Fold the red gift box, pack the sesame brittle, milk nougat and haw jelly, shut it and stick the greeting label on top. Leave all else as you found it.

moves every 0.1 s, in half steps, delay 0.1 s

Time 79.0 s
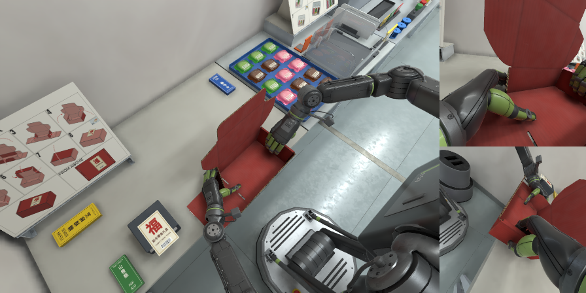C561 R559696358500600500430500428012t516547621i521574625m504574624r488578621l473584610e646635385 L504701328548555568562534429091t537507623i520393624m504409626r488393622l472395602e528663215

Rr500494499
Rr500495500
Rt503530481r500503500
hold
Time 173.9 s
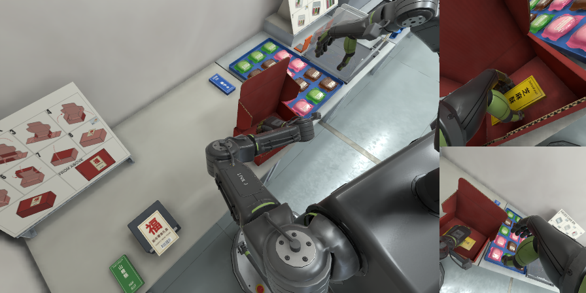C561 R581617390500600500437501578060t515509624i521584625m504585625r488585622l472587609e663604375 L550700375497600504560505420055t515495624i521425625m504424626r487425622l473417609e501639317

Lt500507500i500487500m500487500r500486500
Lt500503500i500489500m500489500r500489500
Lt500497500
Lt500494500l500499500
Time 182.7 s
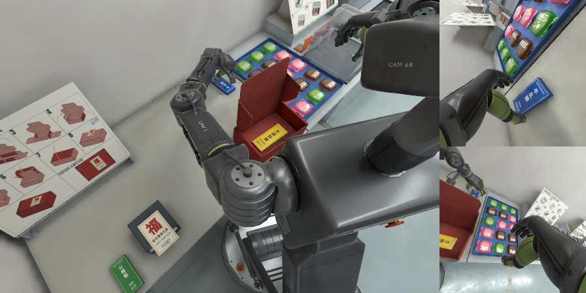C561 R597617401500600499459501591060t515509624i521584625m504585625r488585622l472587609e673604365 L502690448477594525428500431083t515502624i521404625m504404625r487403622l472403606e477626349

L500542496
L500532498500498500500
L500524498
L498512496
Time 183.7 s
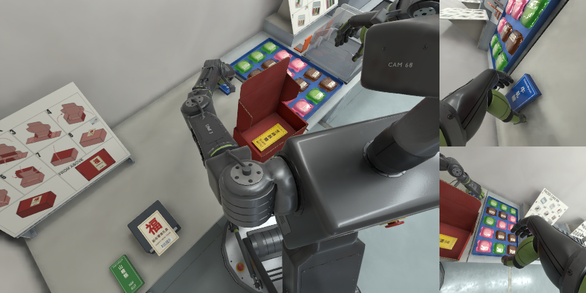C561 R597617401500600500459501591060t515509624i521584625m504585625r488585622l472587609e673604365 L501700448476594525428500430083t515502624i521404625m504404625r487403622l472403606e484632350

hold
hold
hold
Lt500495500i500505500m500505500r500504500l500504502
hold
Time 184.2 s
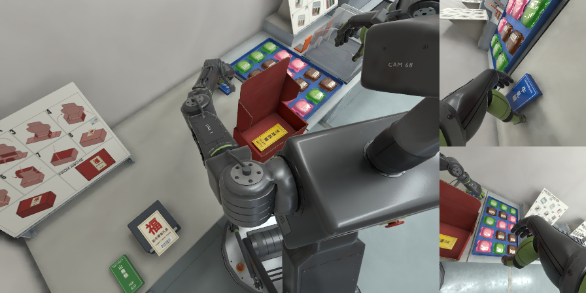C561 R597617401500600499459501591060t515509624i521584625m504585625r488585622l472587609e673604365 L501700448476594525428500430083t515502624i521405625m504404625r487403622l472403606e484632350

Lt500495500i500505500m500505500r500504500l500504502
Lt499495500i500505500m500505500r500504500l501504501
Lt499495500i500505500m500505500r500504500l501505501
Lt500495500i500505500m500505500r500504500l500505501
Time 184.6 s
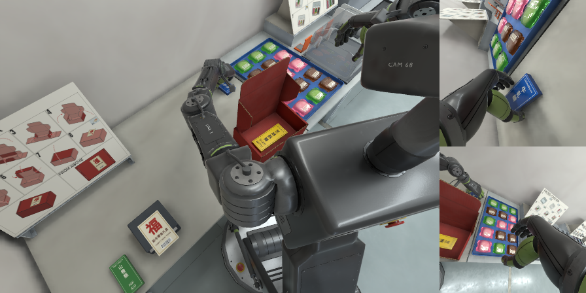C561 R597617401500600499459501591060t515509624i521584625m504585625r488585622l472587609e673604365 L501700448476594525428500430069t515495624i521412625m504411625r487409622l473411609e484632350

Lt500495500i500505500m500505500r500505500l499502500
Lt500496500i500505500m500505500r500505500l499499499
Lt500496500i500505500m500505500r500505500l499497498
Lt500496500i500505500m500505500r500505500l499497498
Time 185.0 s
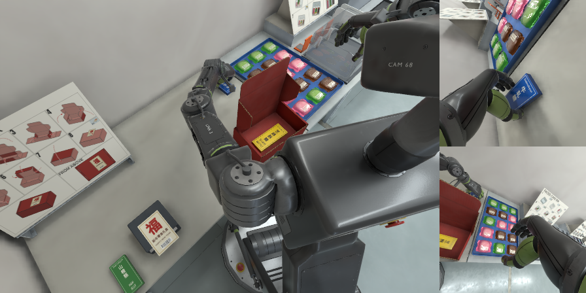C561 R597617401500600499459501591060t515509624i521584625m504585625r488585622l472587609e673604365 L501700448476594525428500430057t515490624i521418625m504418626r487415622l473418611e484632350

Lt500496500i500505500m500505500r500505500l499497498
Lt500501500i501500500m500501500r500506500l499492498
Lt500493500i500503500m500501500r500507500
Lt501486499i500506499m500502499
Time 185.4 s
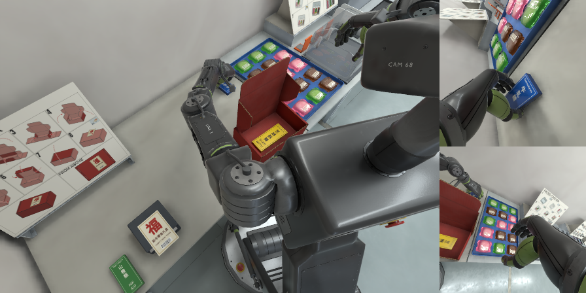C561 R597617401500600499459501591060t515509624i521584625m504585625r488585622l472587609e673604365 L501700448476594525428500430054t515490624i521420625m504421626r487422622l473414610e484632350

Lt501481498i499509499m500504499l500498499
Lm500505499
Lt501482498i500511499m500507499r500502500l500501500
Ll500502501
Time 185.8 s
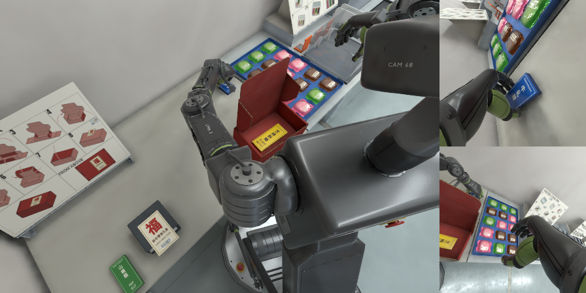C561 R597617401500600499459501591060t515509624i521584625m504585625r488585622l472587609e673604365 L501700448476594525428500430051t515487624i521421625m504420625r487426622l473410609e484632350

hold
hold
Ll500499500
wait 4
L500498496
hold
hold
L498470494e480480501
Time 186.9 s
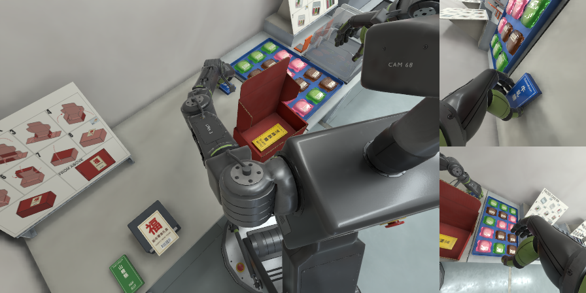C561 R597617401500600499459501591060t515509624i521584625m504585625r488585622l472587609e673604365 L501700448476594525428500430051t515487625i521421626m503421626r488427622l473412609e484632350

L498440494
L498424498
L500420496
L500416496
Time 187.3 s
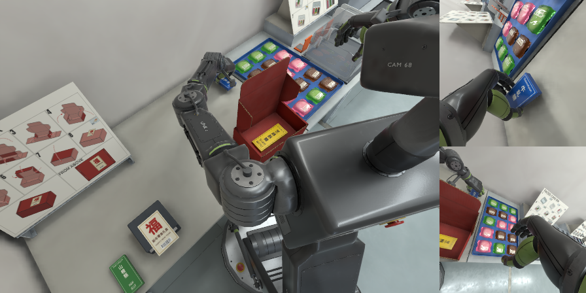C561 R597617401500600499459501591060t515509624i521584625m504585625r488585622l472587609e673604365 L501690448476594525428500430051t515487625i521421626m503421626r488427622l473412609e478626349

L498408496
L500404498
L500402498e488450503
L498400496500502500500e490448504
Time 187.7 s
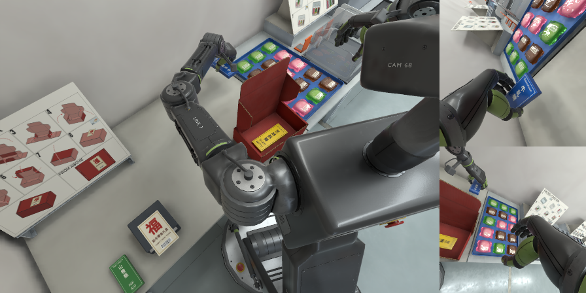C561 R597617401500600499459501591060t515509624i521584625m504585625r488585622l472587609e673604365 L501671448476594525428500430051t515487625i521421626m503421626r488427622l473412609e472617349

L498400496e496450506
L500400498500500500500
L500408496
L500440496
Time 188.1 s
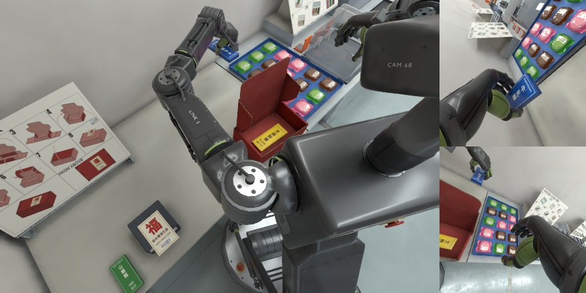C561 R597617401500600499459501591060t515509624i521584625m504585625r488585622l472587609e673604365 L501650448476594525428500431051t515487625i521421626m503421626r488427622l473412609e470606349

L498480496
hold
hold
hold
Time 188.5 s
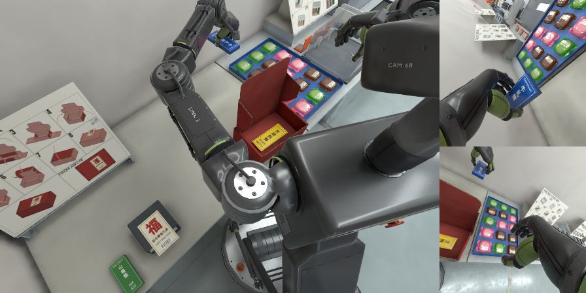C561 R597617401500600499459501591060t515509624i521584625m504585625r488585622l472587609e673604365 L501643448476594525428500430051t515487625i521421626m503421626r488427622l473412609e470603350

hold
B498497504
B493490515
B487479532
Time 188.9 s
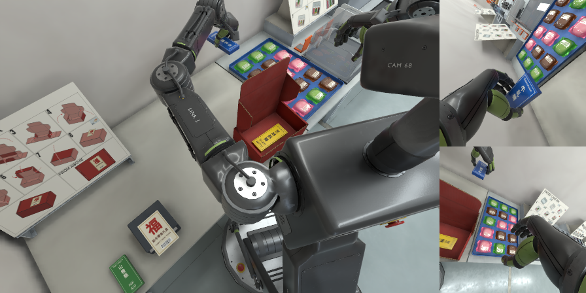C561 R596617401501600499458501591060t515509624i521584625m504585625r488585622l472587609e673604365 L500643447476594524429500430051t515487625i521421626m503421626r488427622l473412609e470603349

B481468547
B476460558
B473455565
B473453567
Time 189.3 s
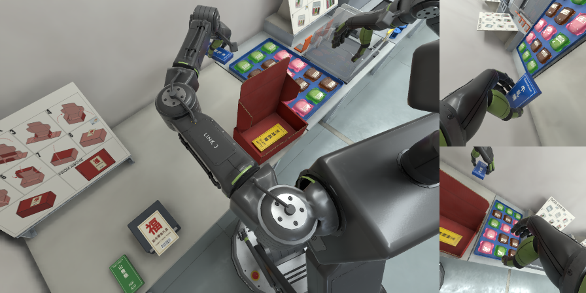C561 R595617399500600500445501584060t515509624i521584625m504585625r488585622l472587609e677604374 L493643430473594521440500420051t515487625i521421626m503421626r488427622l473412609e477603332

B474454566
B477460559
B481468549
B486478534
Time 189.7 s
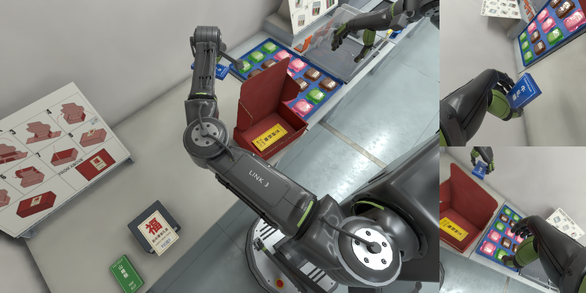C561 R596617398500600500430500572060t515509624i521584625m504585625r488585622l472587609e678604389 L489643409469594515457500410051t515487625i521421626m503421626r488427622l473412609e492603308

B492488518
hold
hold
hold
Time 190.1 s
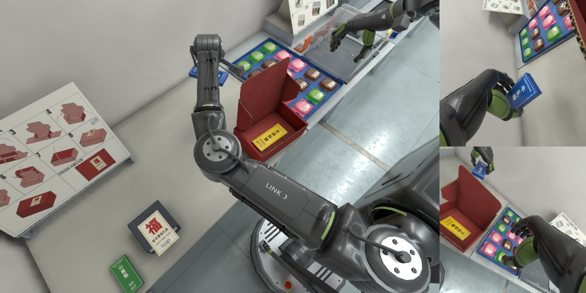C561 R594617397500600500427501568060t515509624i521584625m504585625r488585622l472587609e678604394 L488643403469594514461500408051t515487625i521421626m503421626r488427622l473412609e497603301

hold
hold
hold
hold
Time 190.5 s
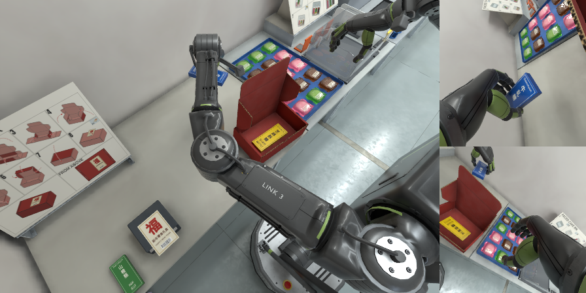C561 R595617397500600500427501568060t515509624i521584625m504585625r488585622l472587609e679604393 L488643403468594514461500408051t515487625i521421626m503421626r488427622l473412609e497603301

hold
hold
L500496490500498500500
L506482456500492500500t500483497i499511498m501507498
